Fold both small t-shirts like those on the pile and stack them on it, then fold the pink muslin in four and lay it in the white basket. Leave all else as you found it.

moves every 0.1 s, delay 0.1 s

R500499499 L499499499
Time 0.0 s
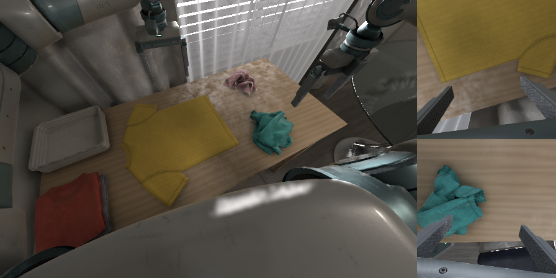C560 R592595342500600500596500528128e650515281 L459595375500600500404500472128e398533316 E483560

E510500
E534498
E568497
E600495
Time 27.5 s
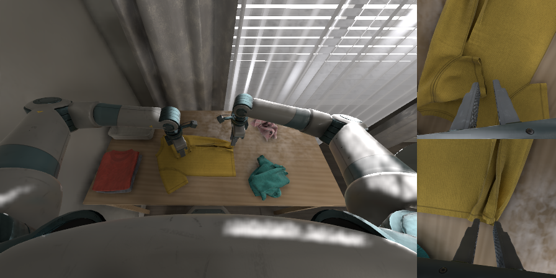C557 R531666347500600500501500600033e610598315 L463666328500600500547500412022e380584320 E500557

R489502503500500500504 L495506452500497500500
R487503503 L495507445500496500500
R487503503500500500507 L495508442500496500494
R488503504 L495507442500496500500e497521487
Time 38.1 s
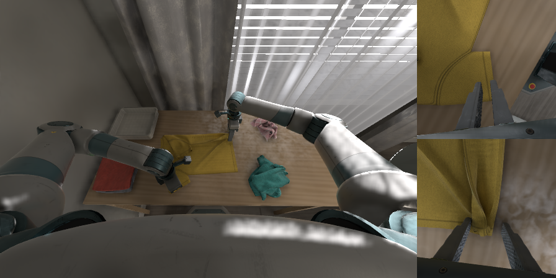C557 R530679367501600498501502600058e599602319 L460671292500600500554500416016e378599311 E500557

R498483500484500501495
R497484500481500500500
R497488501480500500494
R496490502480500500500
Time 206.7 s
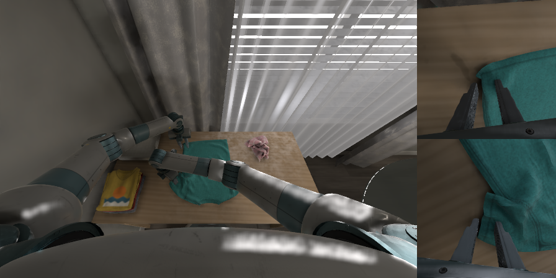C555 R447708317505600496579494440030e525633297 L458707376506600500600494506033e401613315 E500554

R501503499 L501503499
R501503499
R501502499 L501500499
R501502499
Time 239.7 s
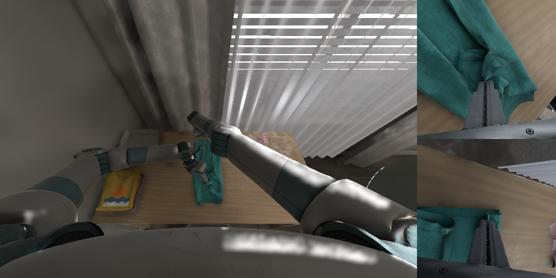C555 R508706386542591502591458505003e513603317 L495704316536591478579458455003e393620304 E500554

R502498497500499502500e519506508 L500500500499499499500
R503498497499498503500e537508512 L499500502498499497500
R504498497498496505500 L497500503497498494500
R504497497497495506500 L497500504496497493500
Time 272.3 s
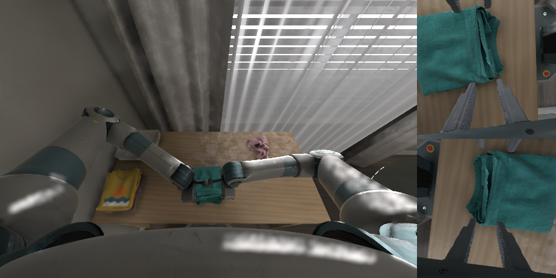C555 R516689302494600500497500600046e604619304 L479689299507600500504500400046e403589329 E500554

R496494554492499500500 L497493553493500499500
R497500554492499500500 L497500553492500499500
R497506554492499500500 L497506553491500499500
R497512553492499499500 L497512552491500499500
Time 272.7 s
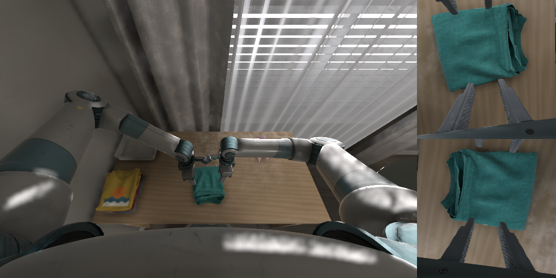C555 R515689321494599489496511599046e601612311 L478689318508599490503490401046e400578331 E500554

R497514547493499499500 L498514547493499499500
R497514538495499500500 L498514537495499499500e511503503
R498510525497499500500 L499510524497500500500e509504502
R499505512 Le506503501
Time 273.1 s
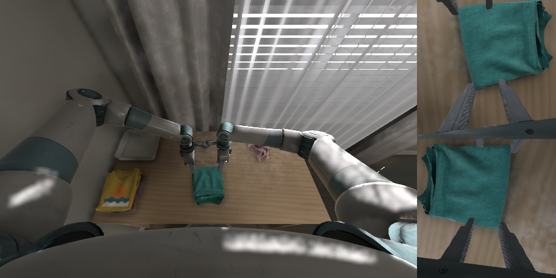C555 R514693334495598481494518598046e596610315 L477693331509598483504482402046e402578331 E500554

L500501502500500500500
hold
hold
hold
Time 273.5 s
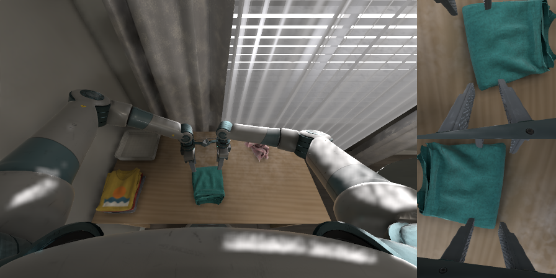C555 R514694336495598481494519598046e593610316 L477694333509598482504482402046e403579332 E500554

R500503499 L500503500
R500508499 L500508499
R499514498 L500514499
R499518498 L501518499
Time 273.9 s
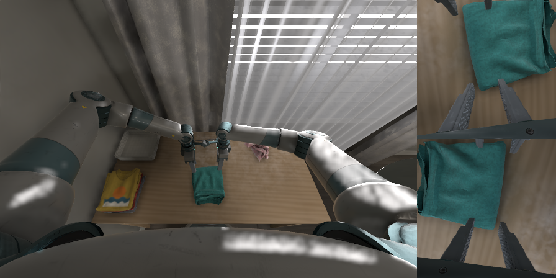C555 R514696336495598481494519598046e593611316 L477696333509598482504482402046e403580332 E500554

R499521497 L501521498499500501500
R499521498 L501522498
R499518498 L501518498
R499514498 L500514499
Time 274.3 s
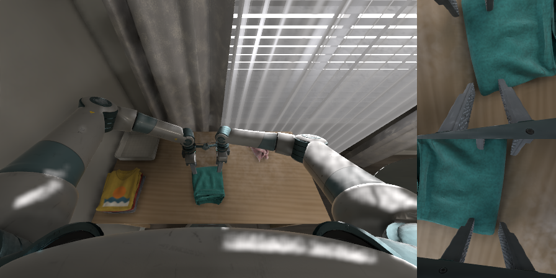C555 R513704336495598481494519598046e591614314 L478704333508598481504481402046e406585331 E500554

L500507499
hold
hold
hold
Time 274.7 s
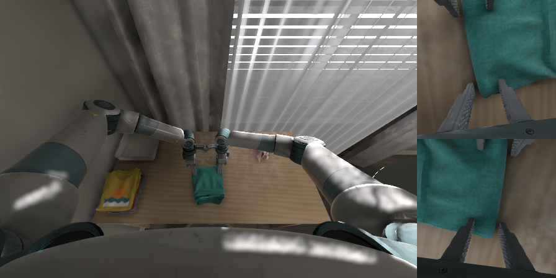C555 R513706335495598481494519598046e590616313 L478706333508598481504481402046e407588331 E500554

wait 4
R500500499 L500500499
R500501499 L500501499
R500503499
R500503498
R500503498 L500500499
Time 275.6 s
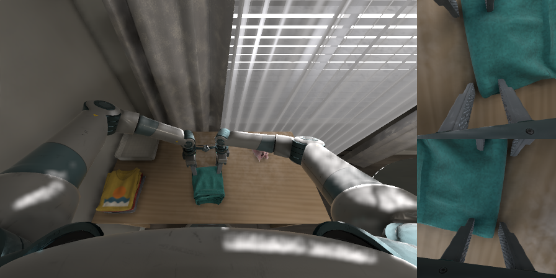C555 R513707335495598481494519598046e590616313 L478707333508598481504481402046e407588330 E500554

R500503498 L500501499
hold
R500502499500500500496 L500500499500500500496
R500501498 L500500498
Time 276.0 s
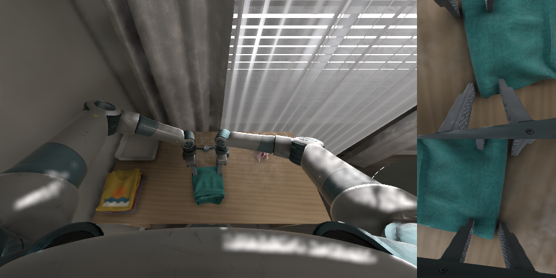C555 R513708335495598481494519598046e590617313 L478707333508598481504481402046e407588330 E500554

R500500497500500500494 L500500497500500500496
R500500496 L500500496
R500500496500500500496 L500500496500500500494
R500501496 L500500496
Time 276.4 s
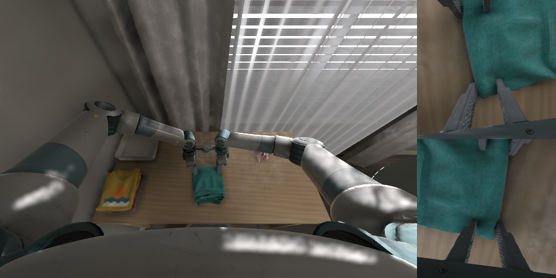C555 R513708335495598481494519598038e590617313 L478708332508598481504481402038e407589330 E500554

R500501496500500500494 L500500496500500500497
R500501495 L500500496
R500500495500500500497 L500500496500500500494
R500501495500500500496 L500500496
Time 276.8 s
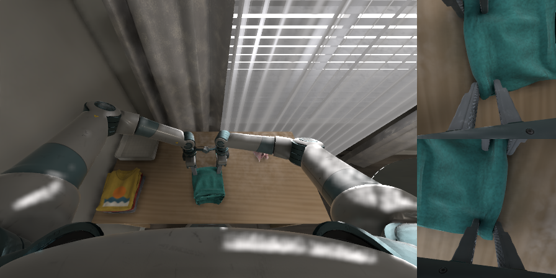C555 R513709334495598481494519598028e590617312 L478708331508598481504481402029e407589330 E500554

R501501496500500500493 L500500496501501500497
R501501496 L500500496
R501501496500500500496 L500500496500500500493
R501501495 L500500496
